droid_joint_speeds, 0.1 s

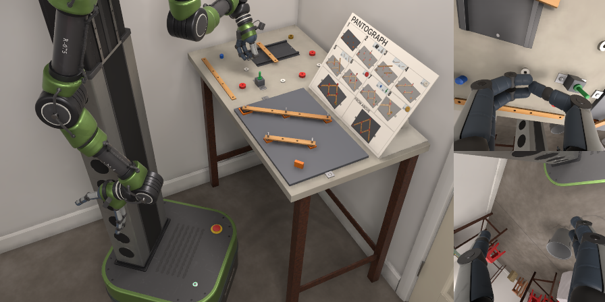R joints -14 -29 63 11 -105 14, -82 -237 718, -52 -11 -85, 85 -6 -52, 126, tips 0 -75 146, 12 74 147, -12 74 147. L joints 81 -5 90 37 -105 62, 192 507 851, 3 -2 -100, 77 -64 4, 0, tips 0 7 129, 12 -4 130, -12 -5 130. Torso joints 779. Base. Camera 608 -1019 1869, -23 69 -69, 96 29 -4

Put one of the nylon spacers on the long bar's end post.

[-0.02, 0.00, 0.00, 0.02, 0.00, 0.01, 0.00, 0.000, 0.000, 0.000, 0.000, 0.000, 0.000, 0.000, 0.000, 0.000, -0.68, -0.04, 0.06, 0.18, 0.40, 0.56, 0.85, 0.000, 0.032, 0.003, 0.000, -0.040, 0.003, 0.000, -0.042, 0.003, 0.000, 0.000, 0.000, 0.00]
